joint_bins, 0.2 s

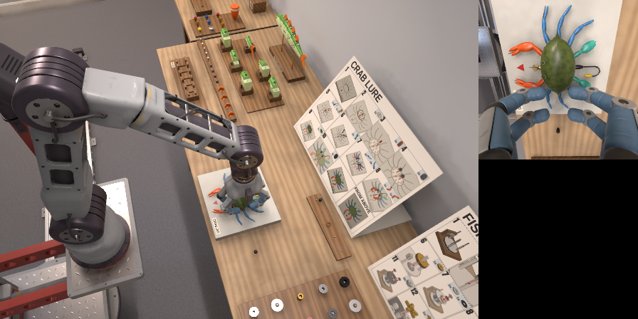R joints 10 9 121 -1 50 -10, 733 -75 55, 0 -1 -100, 100 1 0, 29, tips 18 -24 131, 18 22 131, -18 21 131, -18 -21 131. Torso joints 242. Camera 577 -514 929, 18 55 -82, 95 -30 1

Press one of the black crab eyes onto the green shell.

144 131 124 118 126 118 44 128 130 128 128 125 128 128 129 128 128 127 128 128
